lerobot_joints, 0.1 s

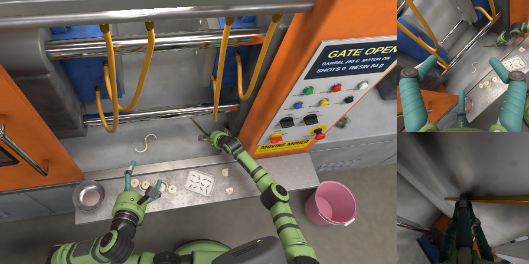R joints 64 0 -68 41 -127 40 -84, 706 54 -3, 57 39 -73, -60 -41 -69, 11. L joints 41 86 39 139 -78 96 37, 322 305 468, 92 -12 -38, -18 -97 -14, 102. Torso joints 594. Camera 35 205 1332, 46 -7 -89, 2 -100 9
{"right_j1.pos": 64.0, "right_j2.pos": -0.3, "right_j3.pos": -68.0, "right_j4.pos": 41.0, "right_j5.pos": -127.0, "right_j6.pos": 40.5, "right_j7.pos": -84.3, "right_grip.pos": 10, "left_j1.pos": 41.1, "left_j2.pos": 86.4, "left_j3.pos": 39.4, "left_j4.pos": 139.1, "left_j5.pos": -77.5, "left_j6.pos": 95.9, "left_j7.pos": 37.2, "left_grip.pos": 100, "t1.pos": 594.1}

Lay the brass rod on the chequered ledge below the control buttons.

{"right_j1.pos": 65.0, "right_j2.pos": 2.6, "right_j3.pos": -68.2, "right_j4.pos": 47.7, "right_j5.pos": -128.4, "right_j6.pos": 44.2, "right_j7.pos": -80.4, "right_grip.pos": 0, "left_j1.pos": 41.2, "left_j2.pos": 86.4, "left_j3.pos": 39.5, "left_j4.pos": 139.1, "left_j5.pos": -77.4, "left_j6.pos": 95.9, "left_j7.pos": 37.3, "left_grip.pos": 100, "t1.pos": 594.2}
